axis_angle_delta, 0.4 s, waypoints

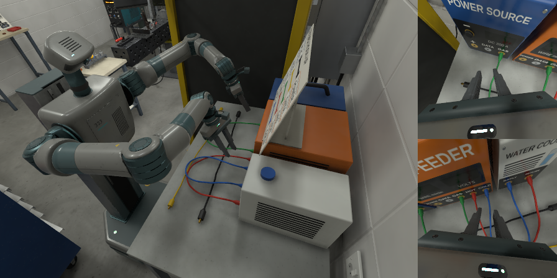R 612 119 130, 44 0 -90, -38 -91 -18, 34. L 608 446 132, 44 14 -89, 41 -91 5, 34. Base. Camera 780 -476 820, -29 65 -71, 93 35 -6

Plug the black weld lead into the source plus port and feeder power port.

right position: -2.7 -10.7 0.4; rotation: -0.20 0.16 -0.97 27.9; gripper: 3.7
left position: -3.5 2.8 0.2; rotation: 0.06 0.05 1.00 28.2; gripper: 3.7
base: 0.0 0.0 0.0
